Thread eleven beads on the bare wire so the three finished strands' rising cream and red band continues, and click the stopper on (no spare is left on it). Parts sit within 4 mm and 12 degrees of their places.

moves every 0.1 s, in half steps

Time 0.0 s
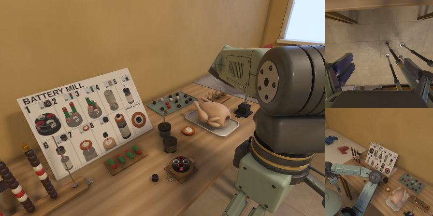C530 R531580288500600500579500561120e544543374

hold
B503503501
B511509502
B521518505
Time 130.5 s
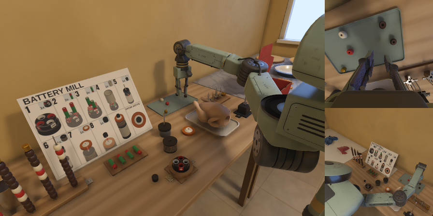C530 R521612483500600499592501539028e581565417

R529520563
R519514544502502500500
R509508529502502500500
R504504516
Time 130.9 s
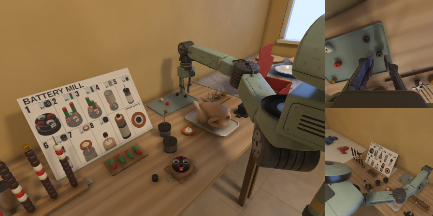C530 R526615493500600499593501536028e574567418

hold
hold
hold
R500506500
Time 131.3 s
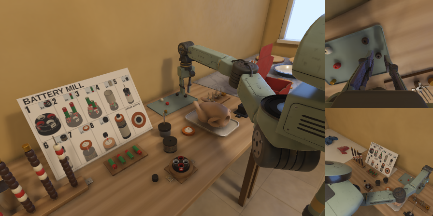C530 R526616494500600500593500536028e574567418

R500512500
R500520500
R498522500
R500518500
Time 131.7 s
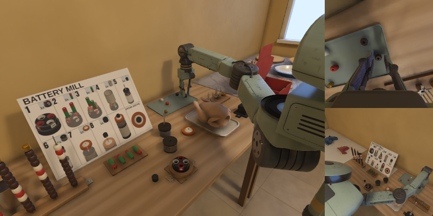C530 R526619494500600500593500536028e575569418

R500512500
hold
hold
R500500500500500500487
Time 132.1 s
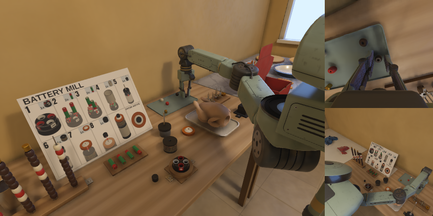C530 R526621494500600500593500536028e575569418

hold
hold
hold
R500498500
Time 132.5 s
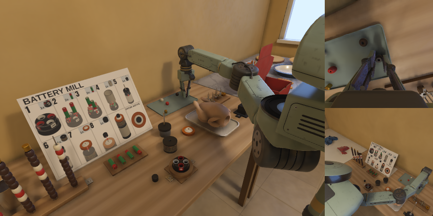C530 R526621494500600500593500536018e575569418

R500488500
R498472496
R485450477
R471436457
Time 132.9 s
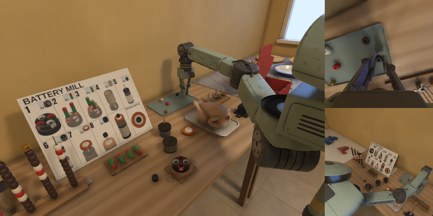C530 R525615492500600500593500536018e575567418

R457434436500498500500
R449442421500496500500
R440448410502496500500
R439452408500494502500
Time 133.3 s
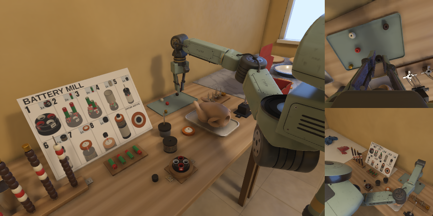C530 R515603477500600502592499538018e580560416

R440458410500494502500
R439460408500494502500
R437462404500494500500
R437464406500494500500
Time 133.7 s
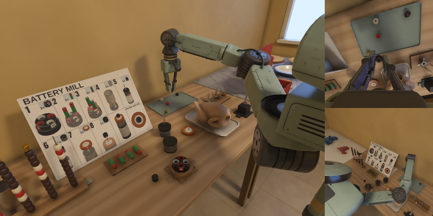C530 R502594458499600503591499542018e580555415

R435464407500492502500
R437466406500492502500
R439466408500494502500
R435466405500494502500
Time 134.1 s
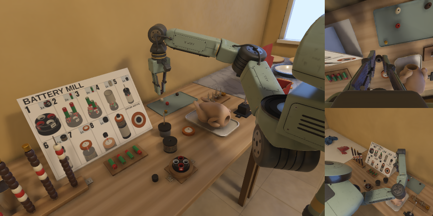C530 R489587439498600504588500547018e574551414

R437468406500494502500
R435470405500492502500
R437472404500494502500
R437472406502494502500
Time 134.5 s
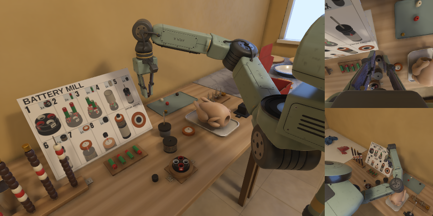C530 R476581420497600505586500550018e564546413

R435474403502494502500
R435478405500492502500
R435480403500492502500
R435480405500494502500
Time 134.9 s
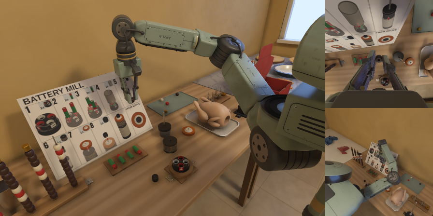C530 R462576400496600506584500555018e550541410

R435478403502494502500
R435476403502494502500
R437474402500494502500
R437474404500494502500
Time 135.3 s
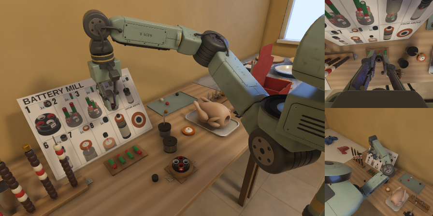C530 R449571380495600508581500558018e534536402

R435474405502492502500
R435474405502492502500
R437472404502494502500
R439472406500494504500
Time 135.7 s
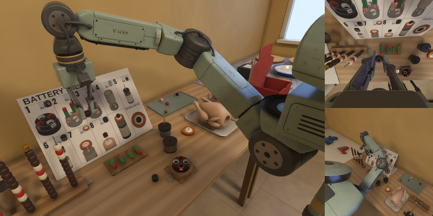C530 R435566361494599509578499562018e517533390

R440472410500494504500
R445476420500494502500
R459482436502496502500
R468486451502496502500
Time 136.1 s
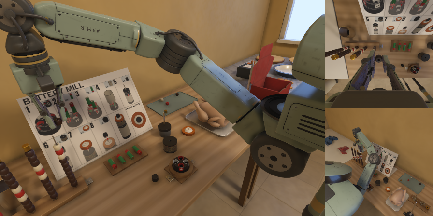C530 R424560344493599509576499565018e504531376

R481492474
R491496489
R498498496
hold
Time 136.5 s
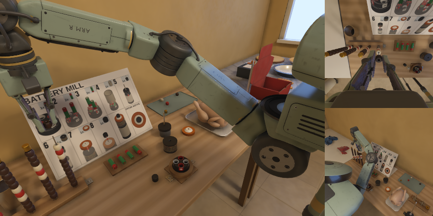C530 R421559340492599510575499566018e502531372

hold
hold
R498510502496500498500
R498520502491500495500
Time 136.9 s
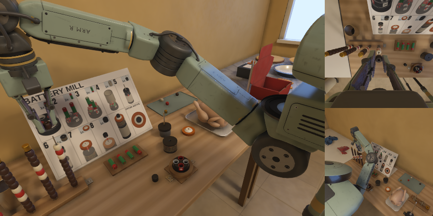C530 R421560340493599508575500566018e502531372

R496530502489500489500
R496536502487500487500
R498532502491500491500
R500526502496500496500
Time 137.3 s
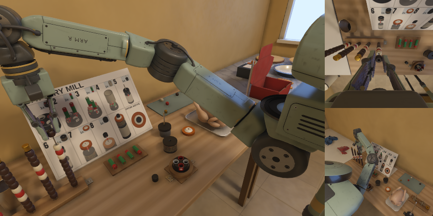C530 R420567341500600500575500566018e499536373

R500526500
R500532500
R500530500
R500520500500500500510
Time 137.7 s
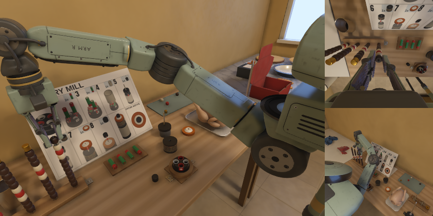C530 R420573341500600500575500566018e499538376

R500510500
hold
hold
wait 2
R509500491
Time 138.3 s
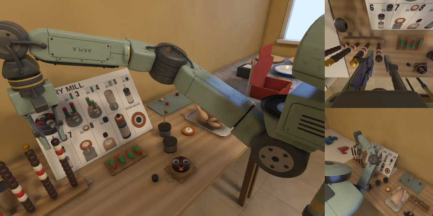C530 R420573341500600500575500566028e499539376

R520500478
R540498459
R559496447e524480515
R579498451
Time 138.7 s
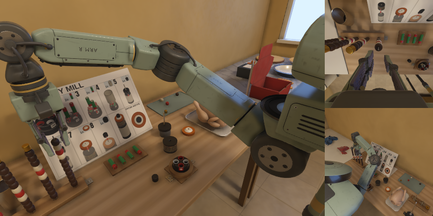C530 R428573333499600500575500566028e502537379

R591504468
R591512508
R587516545
R573518578
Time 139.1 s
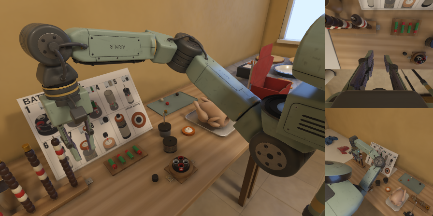C530 R446575333499600501575500566028e514535389

R559520594
R550522603
R544522606
R544520606
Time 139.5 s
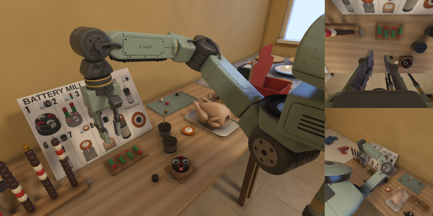C530 R457580353499600500575501566028e530540403

R544518606
R544514606e579522538
R544512606e578520532
R548508605
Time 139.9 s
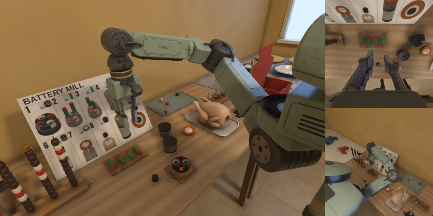C530 R467583375499600500575501566028e546545411

R548508603
R546514604e570520516
R543522602e571500506
R539530600e567500503
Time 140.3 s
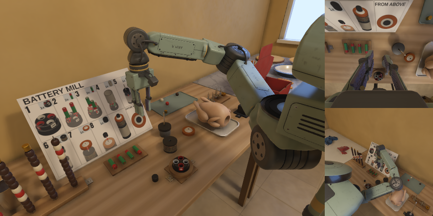C530 R477586396500600500575501566028e562549414

R537536599e555516506
R535546599e545532509
R533550599
R531554597
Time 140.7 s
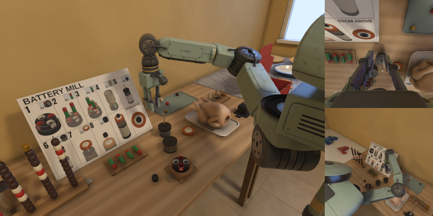C530 R484594416500600500575500566028e572554416

R531554595
R529556595
R528556591
R526556588
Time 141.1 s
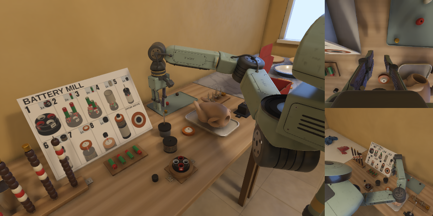C530 R491606436500600500575500566028e577562417

R523550578
R517538561
R513526543
R507516525
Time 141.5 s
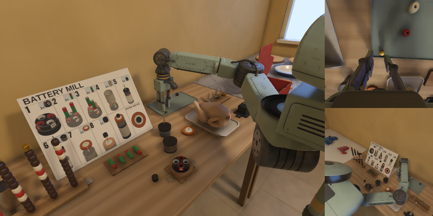C530 R495614449500600500575500566028e579566417

R504508514
hold
hold
hold
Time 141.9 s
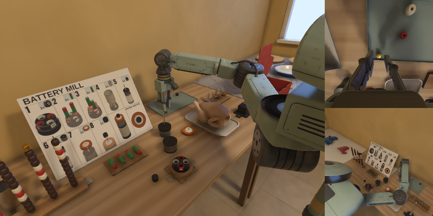C530 R495616451500600500575500566028e579567417

R500506500
R500514500
R500522500
R500524500
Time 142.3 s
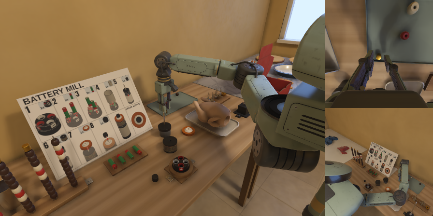C530 R495619451500600500575500566028e579568418

R500520500
R500512500
hold
hold
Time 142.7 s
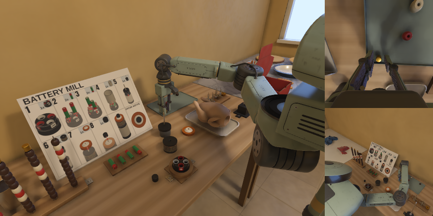C530 R495621451500600500575500566028e579570418

R500500500500500500479
hold
hold
hold
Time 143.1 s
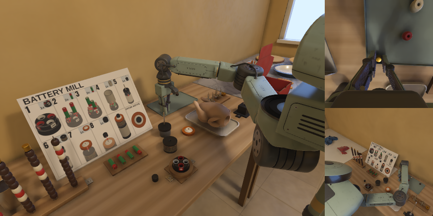C530 R495621451500600500575500566014e579570418

hold
hold
hold
hold
R500498500
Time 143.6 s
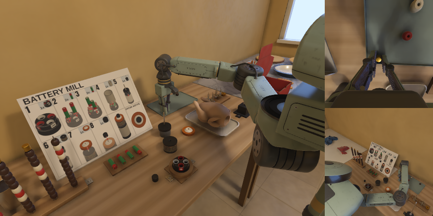C530 R495621451500600500575500566013e579570418

R500488500
R498472498
R493448489
R487428475
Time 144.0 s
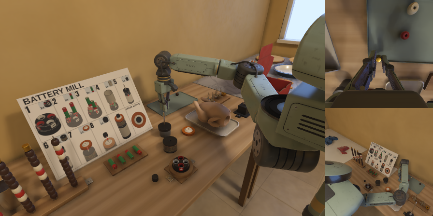C530 R495616450500600500575500566013e578567417

R479416456
R471418441500500500500
R464424430
R461428424500500502500
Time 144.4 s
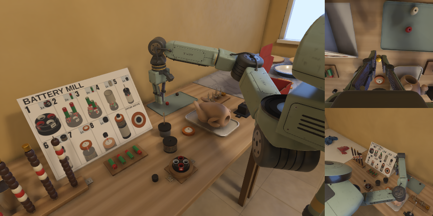C530 R489599439499600501575500566013e575558416

R459434420502500502500
R457436416502500502500
R454442413
R452446413500500502500
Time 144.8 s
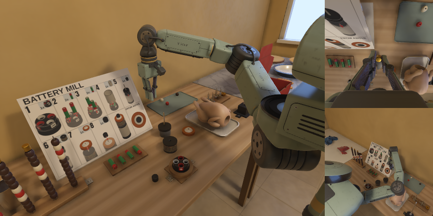C530 R480585422498600503575500566013e568550414

R448452413502500502500
R446456413502500502500
R442460412
R442466414500500504500
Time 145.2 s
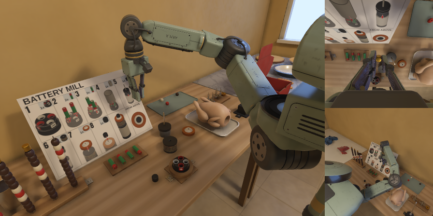C530 R469576404498600504575499566013e556542411

R440470412
R438474412502500504500
R434478413
R432482413502500502500
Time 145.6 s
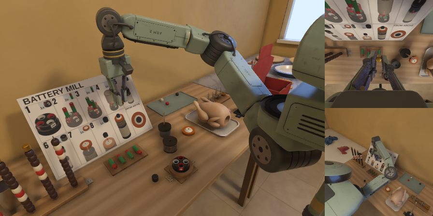C530 R455570386496600506575500566013e541537405

R434486413
R432486411502500504500
R434484411
R434480411502500504500
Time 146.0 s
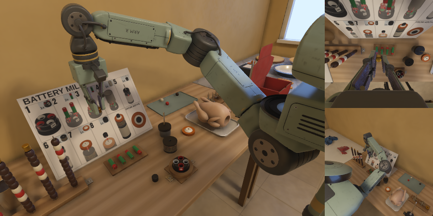C530 R441567368495600507575499566013e525533396

R434478411502498504500e419502441
R436478415e421506438
R441478418500500504500
R447478425
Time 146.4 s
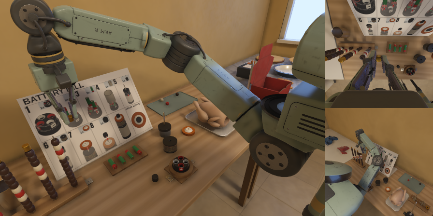C530 R428563350493599508575500566013e508533383

R459482440502500504500
R471486459
R485492477
R493494489
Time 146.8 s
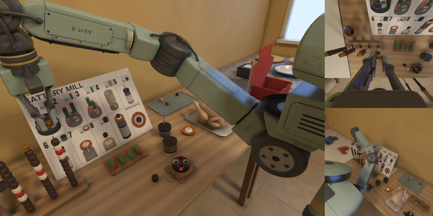C530 R421559341492599509575500566013e501532373

R498498496
hold
hold
R500510500496500496500
R500520500493500493500
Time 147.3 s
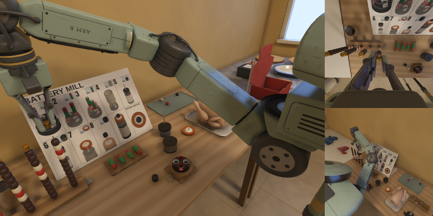C530 R421560340492599508575500566013e501532373

R498532502489500489500
R496536502487500487500
R498532502
R500524500496500496500
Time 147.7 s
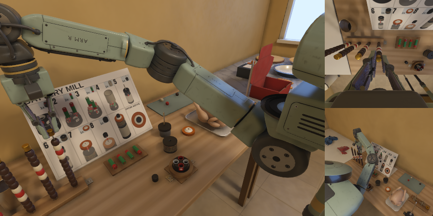C530 R421566341500600500575500566013e498537374

R500518500
R500516500
R500518500
R500518500
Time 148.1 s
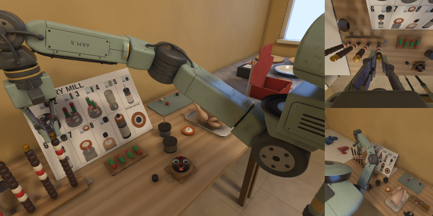C530 R421569340499600500575500566013e499538375

R498520500
hold
hold
R498510502
